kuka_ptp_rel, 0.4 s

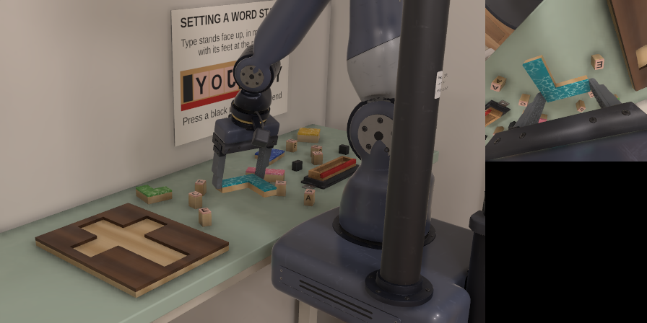R joints -13 16 129 -20 23 46, 353 37 80, 26 -8 -96, 26 96 -1, 82. Torso joints 494. Camera -434 845 496, 66 -68 -32, -72 -70 1

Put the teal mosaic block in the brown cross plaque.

PTP_REL {A1 -5.23, A2 1.18, A3 -1.86, A4 13.86, A5 -1.34, A6 -32.84}
GRIP(76.0)
